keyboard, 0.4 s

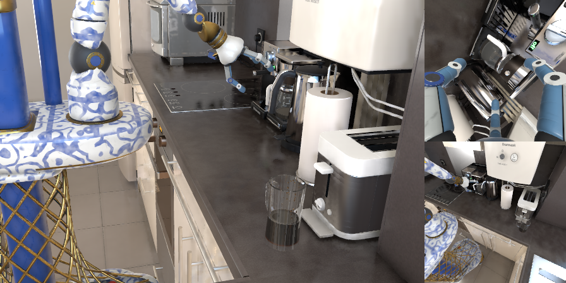R 140 306 1327, 74 64 21, 62 -77 18, 114, tips 0 -65 147, 56 32 147, -56 33 147. Camera 495, 1 38 93, 100 -2 0

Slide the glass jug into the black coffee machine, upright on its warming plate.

esc
